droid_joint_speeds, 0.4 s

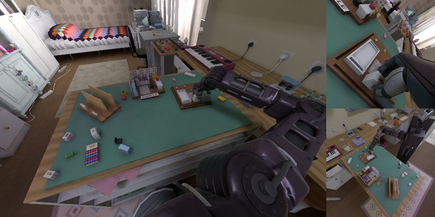R joints 108 105 -103 120 57 -71 37, 362 -500 70, -5 -15 -99, 93 -38 1, 16, tips 12 25 104, 19 54 105, 5 53 105, -9 36 47, -18 36 43. Torso joints 529. Base. Head -38 46. Camera 113 -74 462, 55 -41 -73, -62 -79 -2

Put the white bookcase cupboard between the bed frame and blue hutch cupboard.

[-0.01, -0.01, -0.02, -0.01, -0.01, 0.03, 0.01, 0.99, 0.000, 0.000, 0.000, 0.000, 0.000, 0.000, 0.000, 0.000, 0.000, 0.000, 0.000, 0.000, 0.000, 0.000, 0.000, 0.000, 0.000, 0.000, 0.000, 0.00, 0.00]
